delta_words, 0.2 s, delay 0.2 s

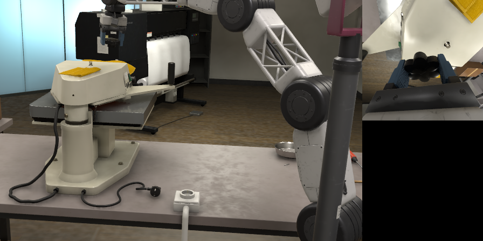R -267 215 1880, -10 99 10, -93 -6 -36, 60. Camera 731, 1 27 96, 100 -3 0

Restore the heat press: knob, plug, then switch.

R left 73 up 3 near 1 tipnear 5 ccw 11 tipright 6 close 8
